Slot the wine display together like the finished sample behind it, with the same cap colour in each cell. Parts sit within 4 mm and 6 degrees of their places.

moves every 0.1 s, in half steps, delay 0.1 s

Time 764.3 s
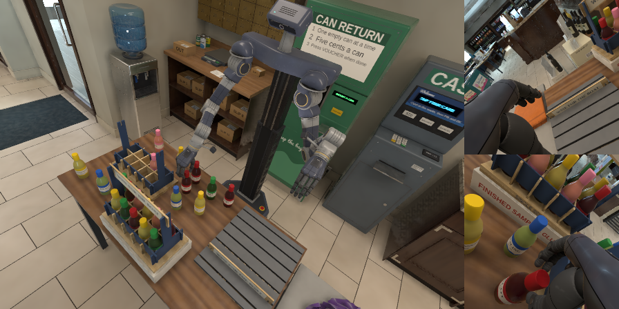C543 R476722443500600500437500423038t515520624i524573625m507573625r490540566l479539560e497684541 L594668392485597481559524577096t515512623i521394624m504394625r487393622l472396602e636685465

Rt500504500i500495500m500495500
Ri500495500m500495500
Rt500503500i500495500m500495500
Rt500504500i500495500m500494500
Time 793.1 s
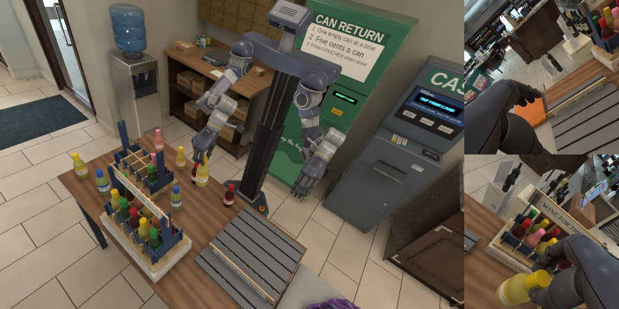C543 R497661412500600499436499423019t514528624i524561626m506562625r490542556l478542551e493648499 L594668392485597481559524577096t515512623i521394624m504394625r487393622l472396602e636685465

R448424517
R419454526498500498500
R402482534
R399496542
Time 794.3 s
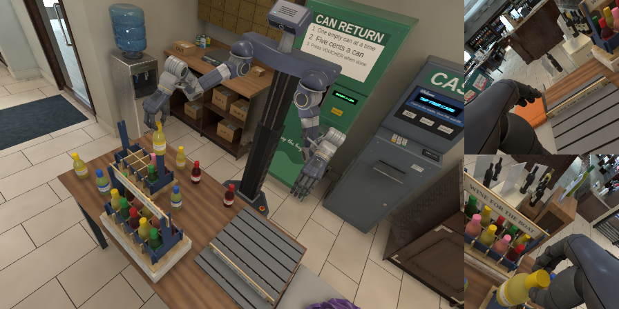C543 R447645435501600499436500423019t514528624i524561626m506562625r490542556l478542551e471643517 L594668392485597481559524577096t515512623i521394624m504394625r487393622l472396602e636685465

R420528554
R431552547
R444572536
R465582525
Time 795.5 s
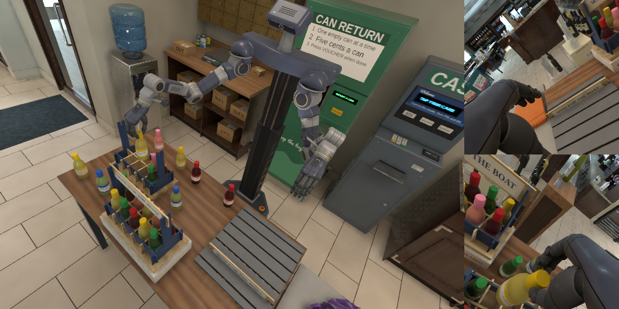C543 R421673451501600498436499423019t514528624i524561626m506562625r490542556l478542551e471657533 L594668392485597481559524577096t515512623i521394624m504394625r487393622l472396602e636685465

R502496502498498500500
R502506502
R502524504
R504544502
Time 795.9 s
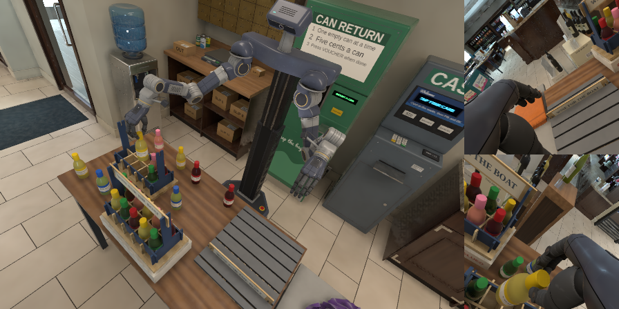C543 R421674451501600497437499422019t514528624i524562626m506563625r490543555l478542551e471658533 L594668392485597481559524577096t515512623i521394624m504394625r487393622l472396602e636685465

R504564502
R502570502498500500500
R502566502
R502554502
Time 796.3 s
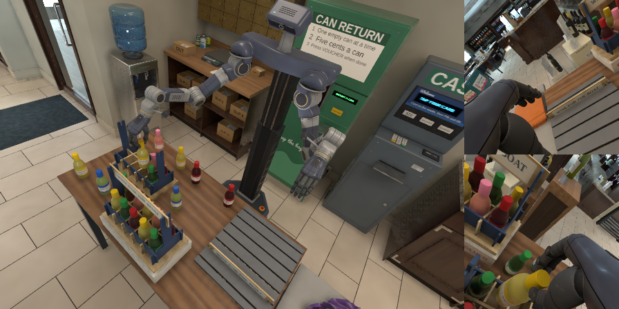C543 R421689451502600497437499422019t514528624i524562626m506563625r490543555l478542551e475664535 L594668392485597481559524577096t515512623i521394624m504394625r487393622l472396602e636685465

R502544502
R502536502
R502532502
R502536502
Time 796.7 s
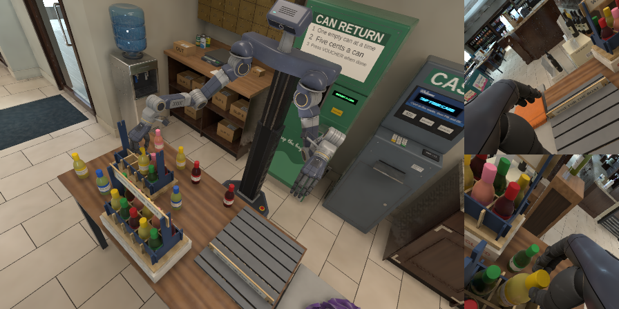C543 R421699451502600496437498422019t514528624i524562626m506563625r490543555l478542551e478668536 L594668392485597481559524577096t515512623i521394624m504394625r487393622l472396602e636685465

R502542502
R502548502
R502556502
R502552502
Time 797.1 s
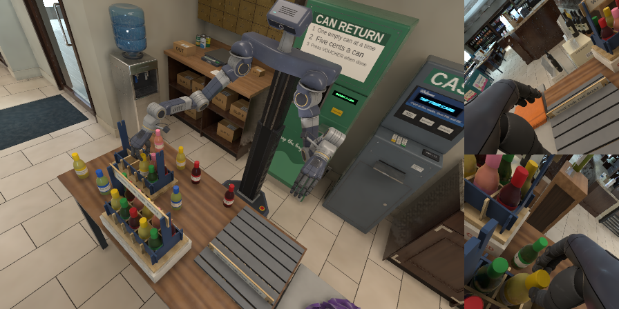C543 R421710451502600497437499422019t514528624i524562626m506563625r490543555l478542551e480671536 L594668392485597481559524577096t515512623i521394624m504394625r487393622l472396602e636685465

R502538502
R502522502
R502508502
hold
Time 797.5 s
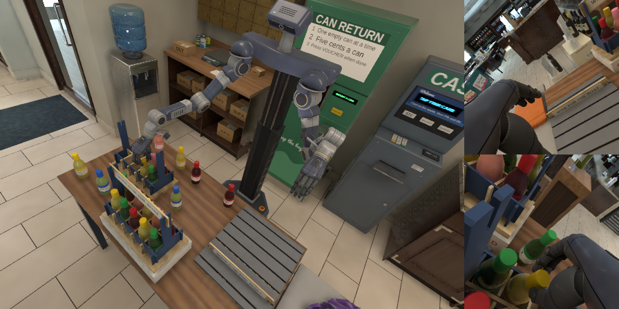C543 R421717450502600496437498422019t514528624i524561626m506563625r490543555l478542551e482672536 L594668392485597481559524577096t515512623i521394624m504394625r487393622l472396602e636685465

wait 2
Rt502512497i499492498m500496499
Rt500501500i500500501m500499500
Rt500498500i500502500m500502500
R502498502t500497500i499503500m500503500
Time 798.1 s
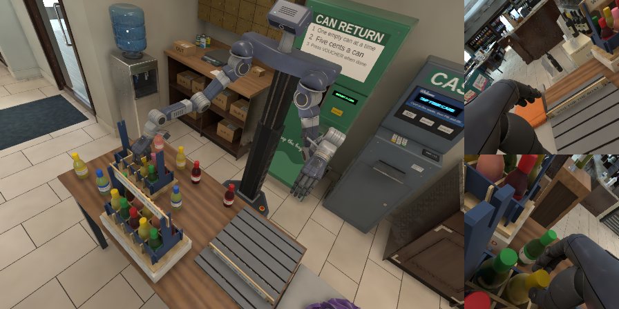C543 R421717450501600496437498422021t514527625i524563627m506563625r490543555l478542551e482672536 L594668392485597481559524577096t515512623i521394624m504394625r487393622l472396602e636685465

R502482502t500497500i499504499m500504500e490492503
R502460502t500493500i500511499m500508500r500499502l500499501
R504436504m500508500r500498506l501497503
R515426512t501496500r500499504l500499504
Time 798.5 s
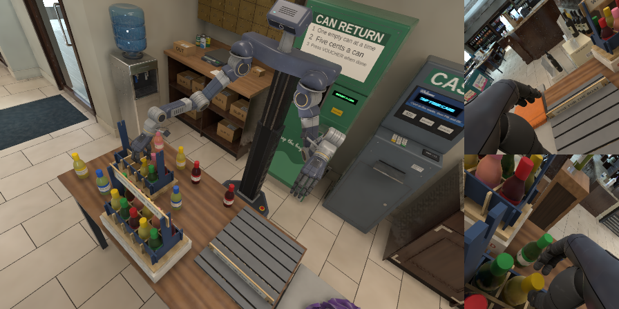C543 R421712450502600497437498422033t514522625i523570626m506570625r490542556l478541551e481671537 L594668392485597481559524577096t515512623i521394624m504394625r487393622l472396602e636685465

R543446529502500500500i500502500r500497504l500499503
R572480548504500500500r500499505l500500506
R580496563504500500500
R579500570
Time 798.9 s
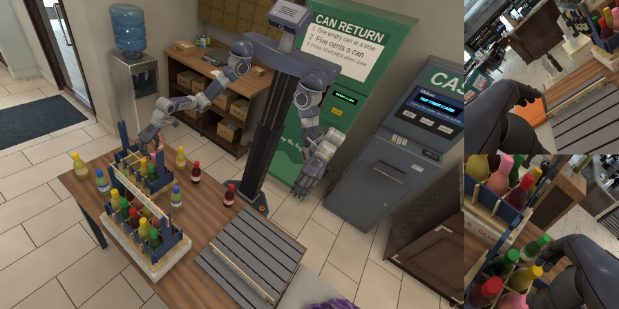C543 R432702458501600498437499423040t515519625i524574626m506574625r490540563l478539557e484676542 L594668392485597481559524577096t515512623i521394624m504394625r487393622l472396602e636685465

R575502574r500500502
R573502574
R573500574504500498500
R573504572
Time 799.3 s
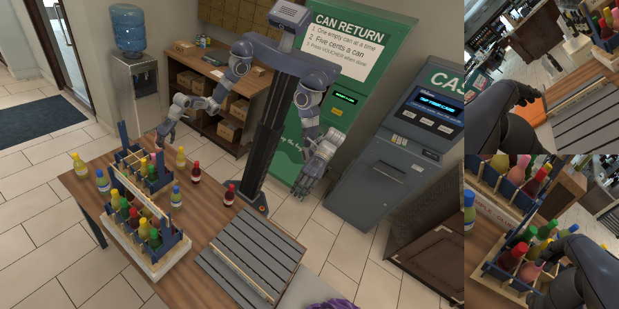C543 R448702474500600498437499423040t515519625i524574626m506574625r490540566l478540559e498687553 L594668392485597481559524577096t515512623i521394624m504394625r487393622l472396602e636685465

R564518565
R553532554502500500500
R531540531
R511538511
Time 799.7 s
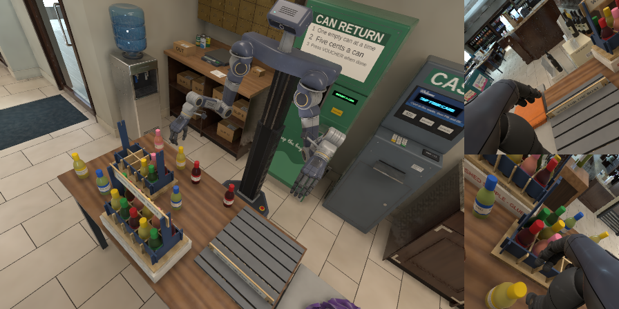C543 R461707487500600499436499423040t515519625i524574626m506574625r490540566l478540559e518693559 L594668392485597481559524577096t515512623i521394624m504394625r487393622l472396602e636685465

R502522504
hold
hold
hold
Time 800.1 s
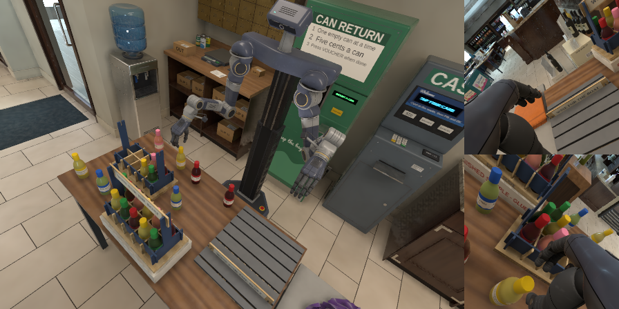C543 R461711487500600500436500423040t515519625i524574626m506574625r490540566l478540559e523694560 L594668392485597481559524577096t515512623i521394624m504394625r487393622l472396602e636685465

R502512502
R504528502
R502536502
R500538502
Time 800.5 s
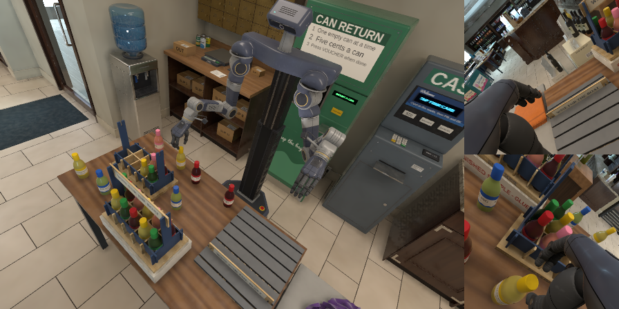C543 R462715487500600500436500423040t515519625i524574626m506574625r490540566l478540559e525694560 L594668392485597481559524577096t515512623i521394624m504394625r487393622l472396602e636685465

R500536502
R502528502
R502514504
hold
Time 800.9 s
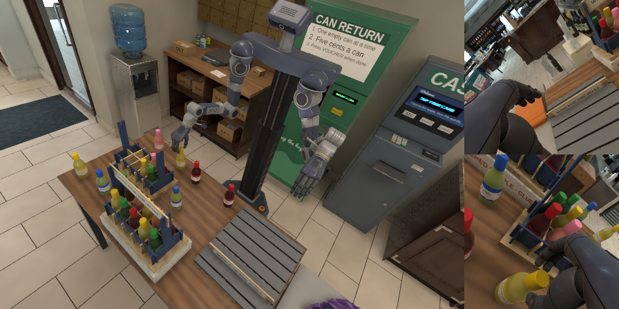C543 R462722487500600500436500423040t515519625i524574626m506574625r490540566l478540559e529694560 L594668392485597481559524577096t515512623i521394624m504394625r487393622l472396602e636685465

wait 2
Rt500506500i500494500m500495500
hold
Rt500506500i500494500m500495500
Rt500505500i500494500m500495500
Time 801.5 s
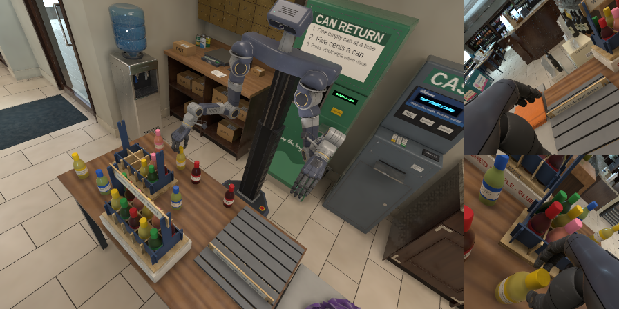C543 R462722487500600500436500423032t515523625i524570626m506570625r490540566l478540559e529694561 L594668392485597481559524577096t515512623i521394624m504394625r487393622l472396602e636685465

Rt500505500i500494500m500495500
Rt500505500i500493500m500495500
Rt500500499i500498500m500495500
Rt500505499i500496499m500498499
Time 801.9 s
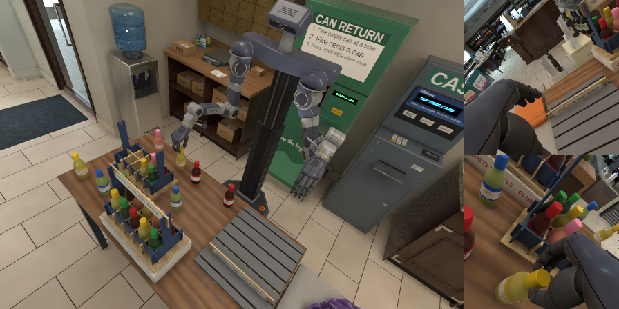C543 R462722487500600500436500423022t515528625i524565626m506565626r490540566l478540559e529694561 L594668392485597481559524577096t515512623i521394624m504394625r487393622l472396602e636685465

R500500502t501514496i499493497m500496497r500501498l501500498
Rt502522493i498490496m500493496r500500497
Rt502523492i498489496m500491496l501500497
Rr500500497
R500494502t502521493i498488496r500500497l500500498
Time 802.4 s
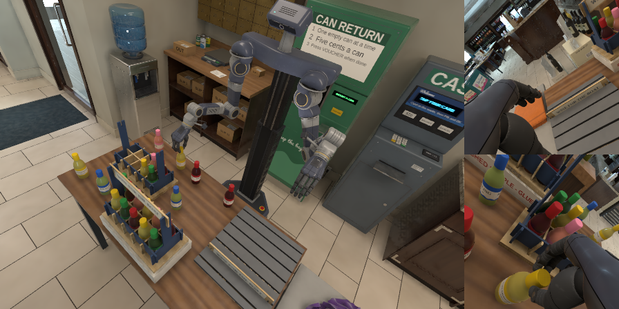C543 R462722487500600500436500423019t515530624i524564625m506564625r491540563l479540557e529694560 L594668392485597481559524577096t515512623i521394624m504394625r487393622l472396602e636685465

R500490502l500500498
R500478502r500500497l500500498
R502464502
R502448502r499500497l500501498
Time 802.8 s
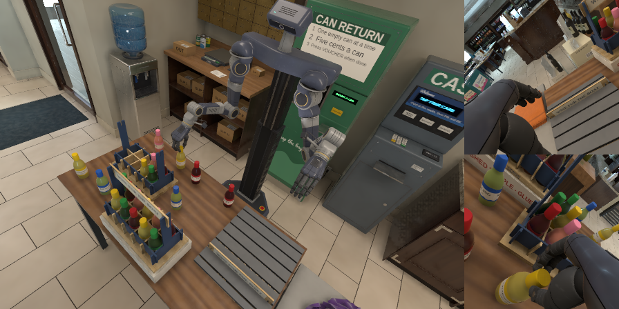C543 R462720487500600500436500423019t515530624i524564625m506564625r491540560l479540555e528694560 L594668392485597481559524577096t515512623i521394624m504394625r487393622l472396602e636685465

R500436502
R500440502e456496499
R500454502t503521493r500501499l500501498
R500472502
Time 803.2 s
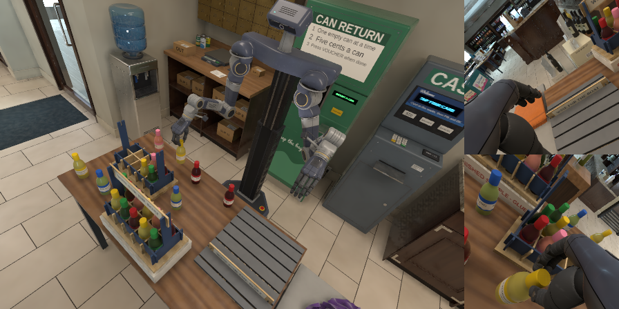C543 R462708487500600500436500423019t515530624i524564625m506564625r490540558l478541553e522693560 L594668392485597481559524577096t515512623i521394624m504394625r487393622l472396602e636685465

R502486502500498500500
Rr500502499
hold
hold
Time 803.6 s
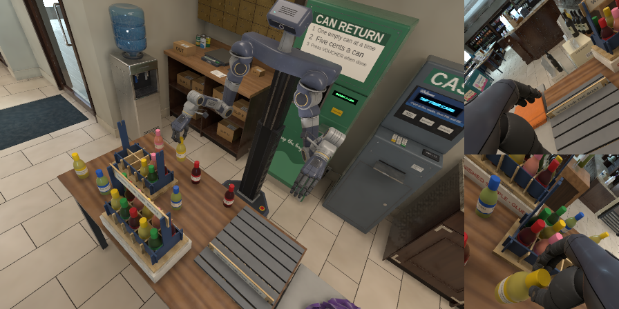C543 R462705487500600500437500422019t515530624i524564625m506564625r490541557l478541551e519693560 L594668392485597481559524577096t515512623i521394624m504394625r487393622l472396602e636685465

hold
hold
R500500502
hold
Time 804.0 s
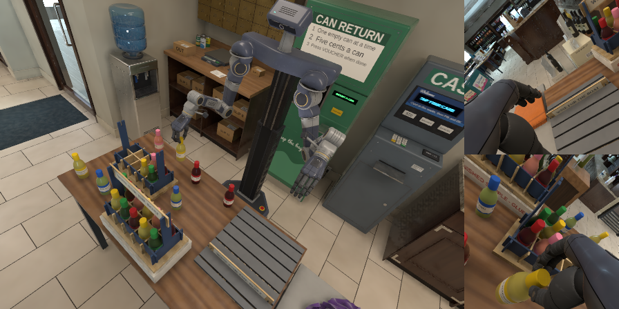C543 R462705487500600500437500422019t515530624i524564625m506564625r490542556l478541551e519693560 L594668392485597481559524577096t515512623i521394624m504394625r487393622l472396602e636685465

hold
R502498502
hold
R502494502
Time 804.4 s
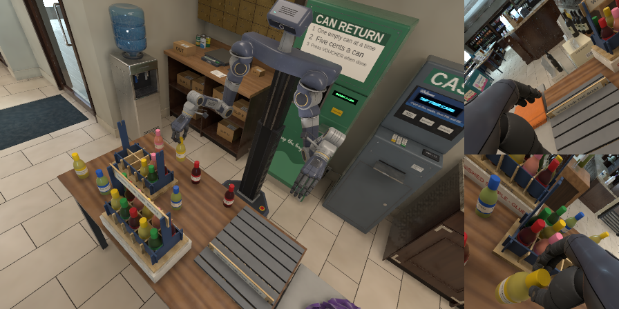C543 R462705487500600500437500422019t515530624i524564625m506564625r490542556l478541551e519693560 L594668392485597481559524577096t515512623i521394624m504394625r487393622l472396602e636685465

R502478502
R500456502
R494430499
R486412499
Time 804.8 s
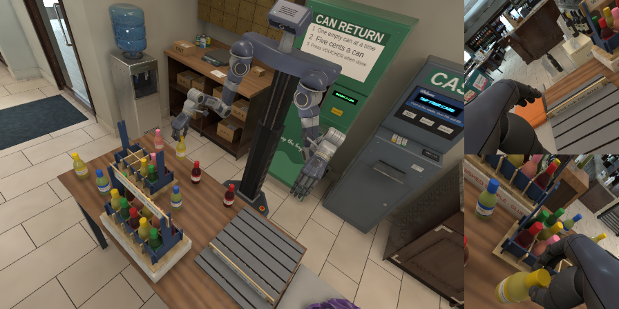C543 R462700487500600500437500422019t515530624i524564625m506564625r490542556l478541551e515692559 L594668392485597481559524577096t515512623i521394624m504394625r487393622l472396602e636685465

R469406493
R451412487
R432428481e402444474
R418444476e416444477
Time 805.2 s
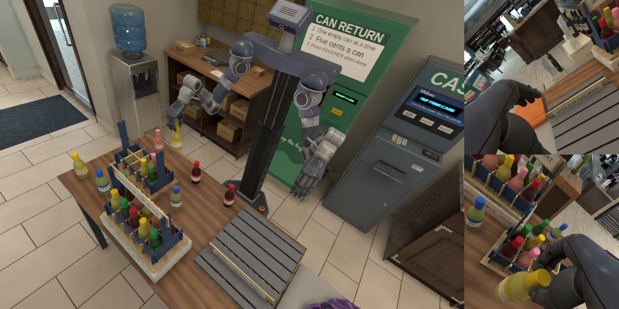C543 R455681485500600500437500422019t515530624i524564625m506564625r490542556l478541551e495685554 L594668392485597481559524577096t515512623i521394624m504394625r487393622l472396602e636685465

R408464474498502500500e434448477
R404480472
R406492472
R416496475
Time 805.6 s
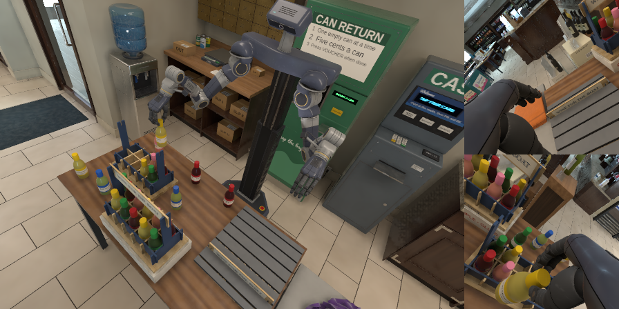C543 R435673478501600500436501423019t515530624i524564625m506564625r490542556l478541551e479673549 L594668392485597481559524577096t515512623i521394624m504394625r487393622l472396602e636685465

R436498481
R457498488498500502500
R480498496
R496498502
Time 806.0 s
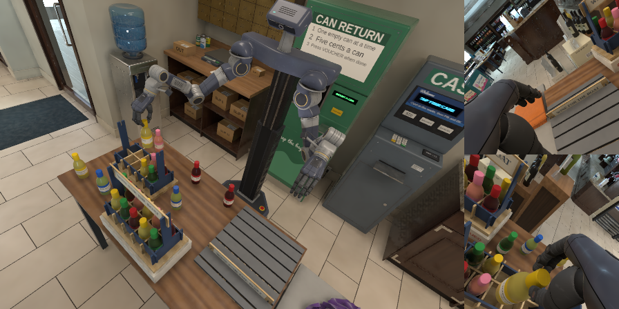C543 R420672473501600500437500423019t515530624i524564625m506564625r490542556l478541551e473666545 L594668392485597481559524577096t515512623i521394624m504394625r487393622l472396602e636685465

hold
hold
hold
hold
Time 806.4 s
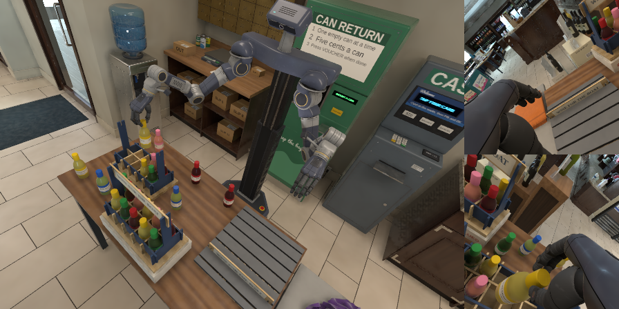C543 R419672473501600499436500423019t515530624i524564625m506564625r490542556l478541551e473666545 L594668392485597481559524577096t515512623i521394624m504394625r487393622l472396602e636685465

R502516502
R502538502
R502558502
R500568502
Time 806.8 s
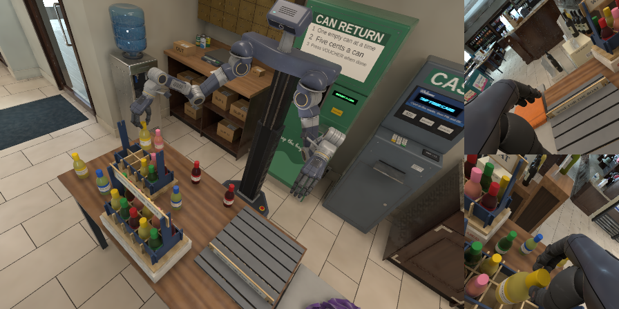C543 R419677473501600499436500423019t515530624i524564625m506564625r490542556l478541551e475668545 L594668392485597481559524577096t515512623i521394624m504394625r487393622l472396602e636685465

R500570502
R502564502
R502552502
R502542502e511512509
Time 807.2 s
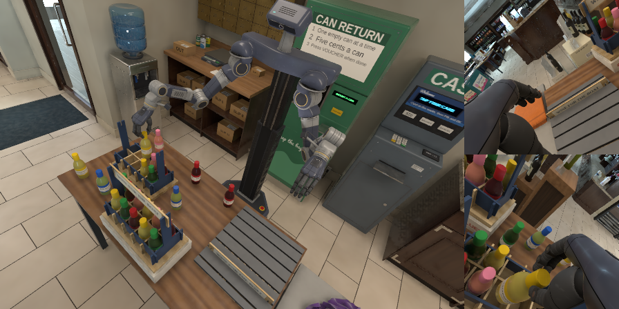C543 R419692473501600499436500423019t515530624i524564625m506564625r490542556l478541551e480674547 L594668392485597481559524577096t515512623i521394624m504394625r487393622l472396602e636685465

R502534502e509508509
R502532502
R502538502
R504548502
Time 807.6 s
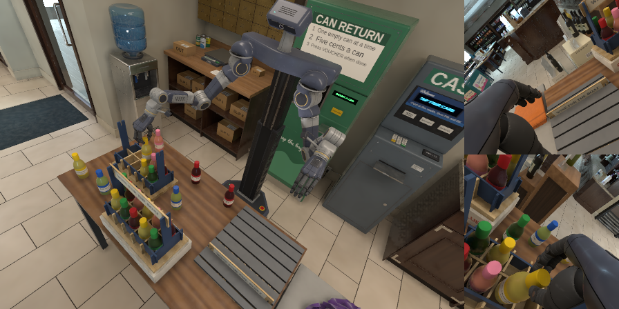C543 R419701473501600499436500423019t515530624i524564625m506564625r490542556l478541551e483676549 L594668392485597481559524577096t515512623i521394624m504394625r487393622l472396602e636685465

R502554502
R502556500
R502546500
R502530502
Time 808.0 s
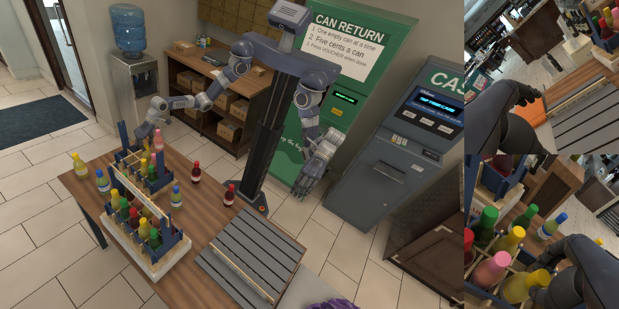C543 R419712473501600499436500423019t515530624i524564625m506564625r490542556l478541551e486679549 L594668392485597481559524577096t515512623i521394624m504394625r487393622l472396602e636685465

R502514502
hold
hold
hold
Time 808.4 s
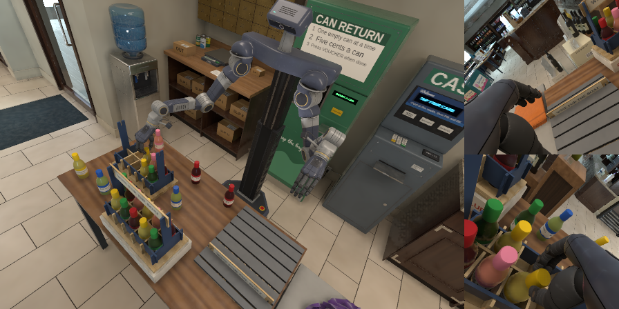C543 R419717473500600499437499423019t515530624i524564625m506564625r490542556l478541551e487680549 L594668392485597481559524577096t515512623i521394624m504394625r487393622l472396602e636685465

R500504504t502516495i499491497m500494498
Rt501505499i500497499m500498499
Rt500499500i500501500m500501500
R502500504t500498500i499502500m500502500
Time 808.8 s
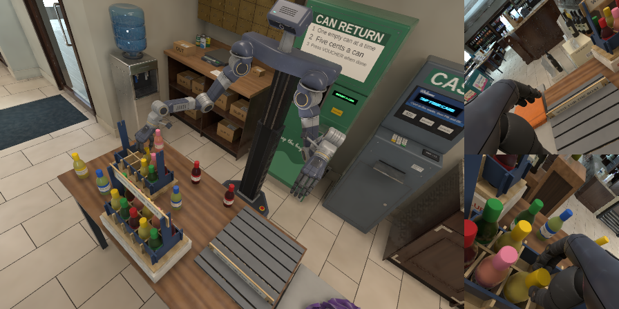C543 R419717473500600499437499423020t516529624i525564625m506564625r490542556l478541551e487680549 L594668392485597481559524577096t515512623i521394624m504394625r487393622l472396602e636685465

R502484504t500497500i499503500m500503500
R502460504t500496500i500504500m500504500
R501434510t500493500i500508500m500508500r500500503l500500503
R503424526m500506501r500499504l500499503
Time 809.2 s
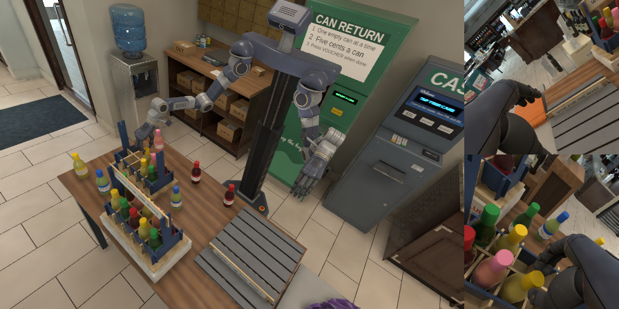C543 R419712473500600499436499423028t515525624i524568626m506568625r490542556l478541551e487679549 L594668392485597481559524577096t515512623i521394624m504394625r487393622l472396602e636685465

R506450559r500500505l501498506
R507484591i500501500r500500504l500499504e521518546
R509500607r500500503l500500503
R509502609l500500502
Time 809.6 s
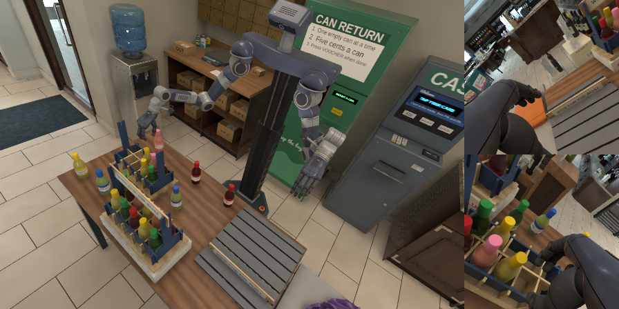C543 R420703488500600499436499423038t515520624i524574626m506574626r490542562l478540557e488681555 L594668392485597481559524577096t515512623i521394624m504394625r487393622l472396602e636685465

R509502607r500500502
R507504603502500500500
R508514595r500500502l501500501
R508526581r500499501
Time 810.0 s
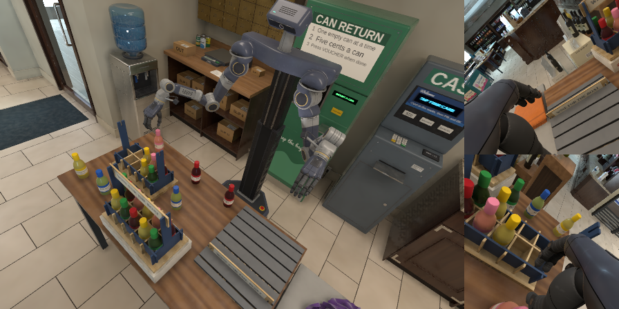C543 R421704509499600499436499423039t515520624i524574626m506574626r490542564l478540558e497686563 L594668393485597481559524577096t515512623i521394624m504394625r487393622l472396602e636685465

R505534551
R502534520r500499501l500499501
R502522504
hold
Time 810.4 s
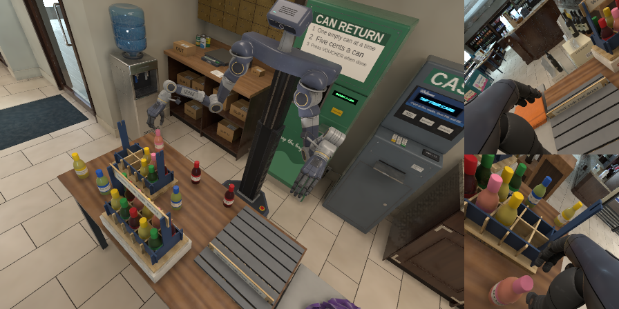C543 R422710520500600499436499423039t515520624i524574626m506574626r490541565l479540559e504689565 L594668393485597481559524577096t515512623i521394624m504394625r487393622l472396602e636685465

hold
hold
hold
hold
R500512502
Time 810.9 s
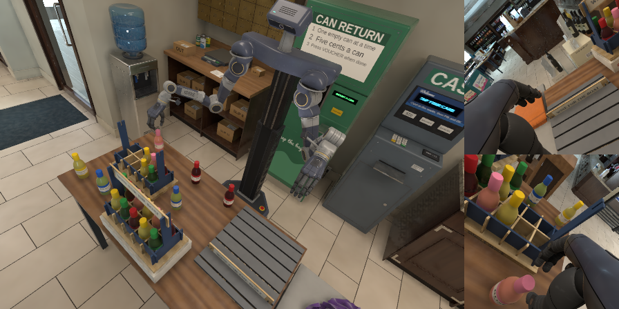C543 R422712520500600500436500423039t515520624i524574626m506574626r490541566l479539560e504689565 L594668392485597481559524577096t515512623i521394624m504394625r487393622l472396602e636685465

R500526500502498500500
R502534500
R502536500500500500500
R504534502
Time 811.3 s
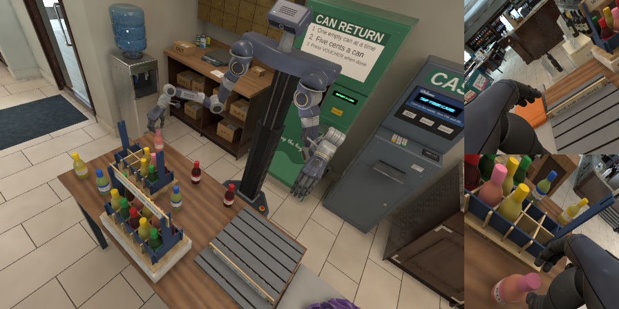C543 R422717520500600501437500422039t515520624i524574626m506574626r490541566l479539560e505689565 L594668392485597481559524577096t515512623i521394624m504394625r487393622l472396602e636685465

R504526502
R502512502
hold
hold
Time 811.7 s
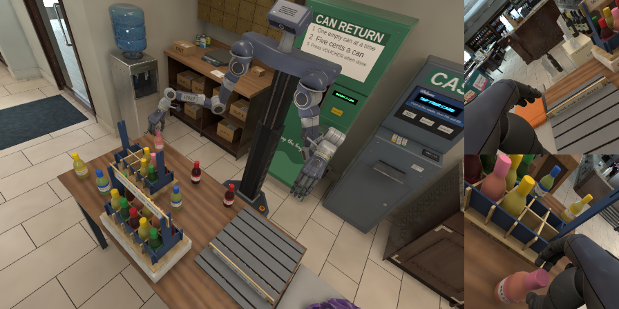C543 R422722520500600500437500423039t515520624i524574626m506574626r490541566l479539560e507690564 L594668392485597481559524577096t515512623i521394624m504394625r487393622l472396602e636685465

hold
hold
hold
R502498500
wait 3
Rt500505500i500495500m500494500
hold
Ri500494500m500494500
Rt500504500i500494500m500494500
